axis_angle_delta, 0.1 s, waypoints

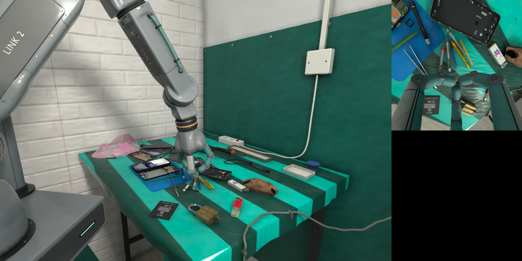R 400 334 809, 15 15 -98, 88 -47 7, 9, tips 0 -11 132, 12 6 133, -12 6 133. Camera 497 -234 1077, -17 96 -22, 99 17 -1

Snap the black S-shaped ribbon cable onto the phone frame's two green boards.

position: -3.6 1.1 1.4; rotation: 0.21 -0.44 0.88 15.4; gripper: 0.0; thumb: 0.0 0.1 -0.1; index: -0.4 -0.1 -0.1; middle: 0.3 -0.1 -0.2
